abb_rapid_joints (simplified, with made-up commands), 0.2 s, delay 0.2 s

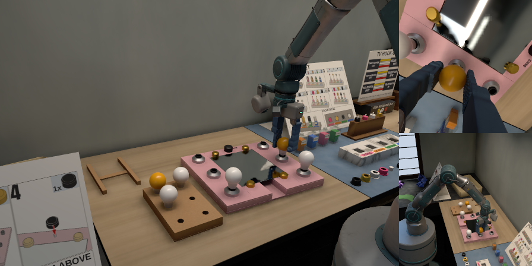R joints 8 35 106 1 40 64, 560 -74 78, -1 1 -100, 95 30 0, 42. Torso joints 114. Base. Camera -196 572 514, 83 -40 -39, -42 -91 4
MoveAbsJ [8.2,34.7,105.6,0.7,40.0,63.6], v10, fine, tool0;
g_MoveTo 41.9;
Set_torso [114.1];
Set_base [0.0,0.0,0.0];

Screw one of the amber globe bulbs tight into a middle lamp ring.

MoveAbsJ [10.3,34.5,106.1,0.4,39.2,119.0], v60, fine, tool0;
g_MoveTo 33.8;
Set_base [-0.1,0.0,0.0];
